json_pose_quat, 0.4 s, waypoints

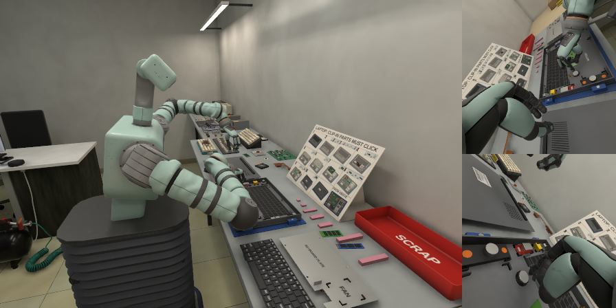R 434 65 44, 22 13 -97, 83 49 26, 0, tips 17 37 68, 14 40 105, 5 36 63. L 451 250 161, 1 0 -100, -57 82 -1, 16, tips 13 -25 105, 17 -53 106, 4 -54 105. Base. Camera 172 -907 534, 22 92 -32, 97 -24 -3
{"right": {"position": [0.434, 0.065, 0.044], "rotation": [0.064, 0.493, 0.860, 0.112], "gripper": 0.000, "thumb": [0.017, 0.037, 0.068], "index": [0.014, 0.040, 0.105], "middle": [0.005, 0.036, 0.063]}, "left": {"position": [0.451, 0.250, 0.161], "rotation": [0.003, -0.299, 0.954, -0.002], "gripper": 0.016, "thumb": [0.013, -0.025, 0.105], "index": [0.017, -0.053, 0.106], "middle": [0.004, -0.054, 0.105]}, "base": [0.000, 0.000, 0.000]}

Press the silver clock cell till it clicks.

{"right": {"position": [0.433, 0.065, 0.014], "rotation": [0.064, 0.493, 0.860, 0.113], "thumb": [0.018, 0.037, 0.068], "index": [0.014, 0.041, 0.105]}, "left": {"position": [0.450, 0.250, 0.162], "thumb": [0.013, -0.025, 0.104], "index": [0.017, -0.054, 0.105]}}
